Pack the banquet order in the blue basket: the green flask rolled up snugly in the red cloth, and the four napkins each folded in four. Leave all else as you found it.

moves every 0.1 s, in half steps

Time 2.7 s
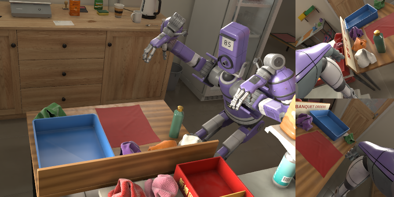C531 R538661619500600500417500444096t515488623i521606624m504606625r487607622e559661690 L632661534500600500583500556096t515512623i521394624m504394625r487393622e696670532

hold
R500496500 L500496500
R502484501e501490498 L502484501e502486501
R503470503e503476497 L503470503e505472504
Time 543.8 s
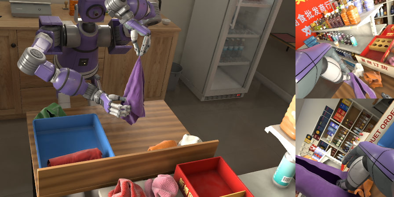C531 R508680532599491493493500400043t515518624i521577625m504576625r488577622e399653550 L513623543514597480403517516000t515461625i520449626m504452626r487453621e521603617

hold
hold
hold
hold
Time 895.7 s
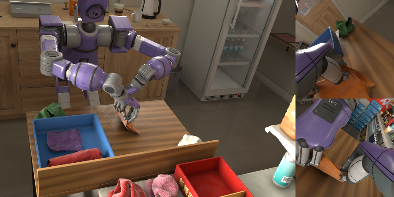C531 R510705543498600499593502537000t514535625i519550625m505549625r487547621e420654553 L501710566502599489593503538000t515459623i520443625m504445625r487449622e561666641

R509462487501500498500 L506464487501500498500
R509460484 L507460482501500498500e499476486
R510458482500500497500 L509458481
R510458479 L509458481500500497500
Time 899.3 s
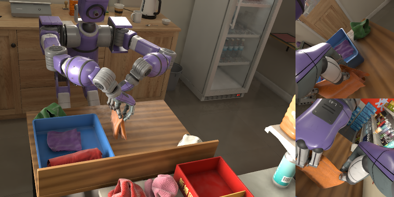C531 R503690521501600499593500537000t514535625i519550625m505549625r487547621e425648555 L494695545504599491593500537000t516459623i521443625m504444625r487449622e551659620

R454502471497500500500 L455502472e475496468
R452502476 L452504476e474498466
R449504480498500499500 L449504480e474498469
R445506478498500499500 L449506480e469500465
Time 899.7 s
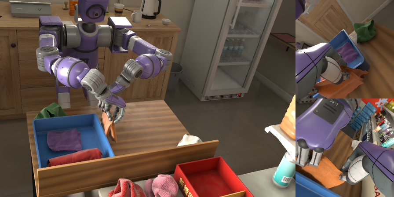C531 R493690516501600497593500537000t514535625i519550625m505549625r487547621e416649552 L484696540504599490593500538000t516459623i521443625m504444625r487449622e545658613

R446506480 L447506478e469500468
R449508480 L449508480e470502471
R450510481498500499500 L452510482e468500470
R452510479 L455510482
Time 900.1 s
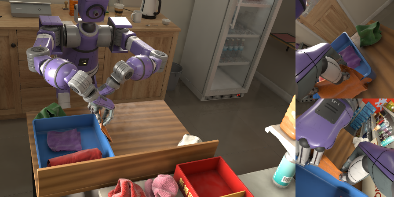C531 R482692512502600496593500537000t514535625i519550625m505549625r487547621e407650550 L473698536504599490593500538000t516459623i521443625m504444625r487449622e539658606

R453512481497500500500 L455510482
R455512482 L458510482
R456512483 L459514483
R461512484498500499500e472502499 L461514484
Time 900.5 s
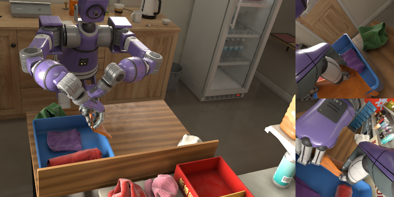C531 R474694509502600495593500537000t514535625i519550625m505549625r487547621e400652550 L466699533504599490593500538000t516459623i521443625m504444625r487449622e532659601

R461512484e470500501 L462514486
R462514486497500497500 L464512487
R465514485 L466514487
R466514487498500499500 L468514488501500498500
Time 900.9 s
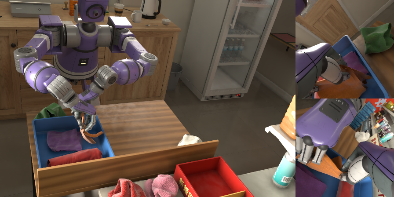C531 R465697505503600493593499537000t514535625i519550625m505549625r487547621e394653550 L457703529504599490593500538000t516459623i521443625m504444625r487449622e526660597

R468516488498500499500 L471514488
R469516487500500497500 L472514489500500497500
R471514488500500497500 L471512488500500497500
R471512488500500497500 L471512488
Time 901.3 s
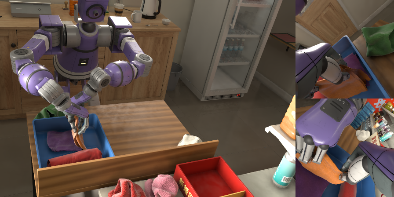C531 R459701503505600493593498537000t514535625i519550625m505549625r487547621e390655550 L451705527506599491593498538000t516459623i521443625m504444625r487449622e520661594

R469512487500500497500 L472512489500500497500
R471512488501500496500 L472512489501500496500
R471512488 L472510489e468490485
R474514491503500497500 L477512490503500497500e469492487
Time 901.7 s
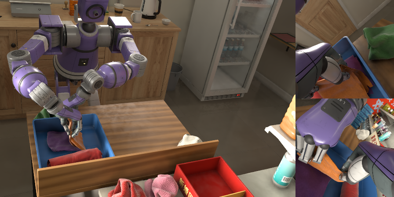C531 R453703500508599494593495537000t514535625i519550625m505549625r487547621e387657551 L446708525508599492593495537000t516459623i521443625m504444625r487448622e513660592

R477516490503500497500 L478512492501500496500e471500491
R479516490501500496500 L480514493501500496500e472502492
R479518490501500496500 L480516493501500496500e473506495
R480522493501500496500 L484520494501500496500e474506493
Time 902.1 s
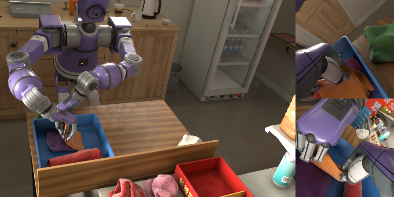C531 R449706499510599495593492537000t514535625i519550625m505549625r487547621e386660551 L442710523511599493592492537000t516459623i521443625m504444625r487448622e507661590

R482522493501500496500 L484520494501500496500
R482522493501500496500 L487518494501500496500
R487520494 L488516495
R487520494501500498500 L488516495501500498500
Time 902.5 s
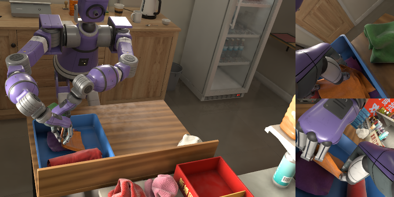C531 R446711497513599496592489537000t514535625i519550625m505549625r487547621e385662552 L439715522514599494592489537000t516459623i521443625m504444625r487448622e502662589

R488522495503500497500 L490516496503500497500
R488522495 L490516496501500496500
R488520495500500497500 L490516496
R488518495500500497500 L491514498500500497500
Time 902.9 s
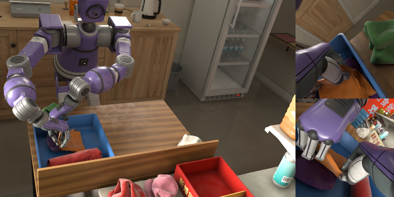C531 R443715497515599497592487537000t514535625i519550625m505549625r487547621e386665552 L437718521516599495592487537000t516459623i521443625m504444625r487448622e498663588

R488520495 L491512498
R491518495 L493512496
R493516496 L493512496
R493516496 L494510498
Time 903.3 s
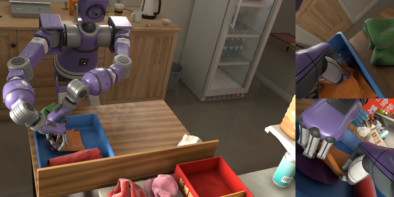C531 R441719496516599497592486537000t514535625i519550625m505549625r487547621e386667552 L435720521517598495592486537000t516459623i521443625m504444625r487448623e495664588

R491516498 L494508498
hold
R498504499
hold
